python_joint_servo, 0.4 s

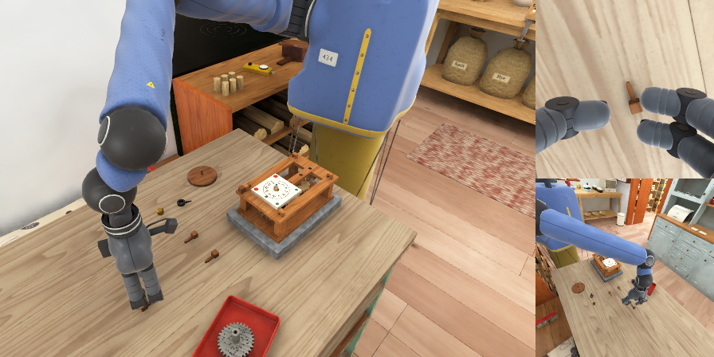R joints 110 10 -128 63 -68 34 90, 980 -93 60, -1 1 -100, 61 80 0, 23, tips 0 -23 158, 15 22 160, -15 22 160. Torso joints 563. Base. Camera 1211 290 687, -67 -34 -65, -48 87 4
arm.servo_j([1.926, 0.176, -2.234, 1.095, -1.180, 0.590, 1.570])
arm.gripper.move(0.023)
arm.move_thumb(0.000, -0.023, 0.158)
arm.move_index(0.015, 0.022, 0.160)
arm.move_middle(-0.015, 0.022, 0.160)
torso.move(0.563)
base.move(0.000, 0.000, 0.000)

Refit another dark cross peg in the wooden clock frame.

arm.servo_j([1.899, 0.124, -2.290, 0.983, -1.155, 0.631, 1.527])
arm.gripper.move(0.022)
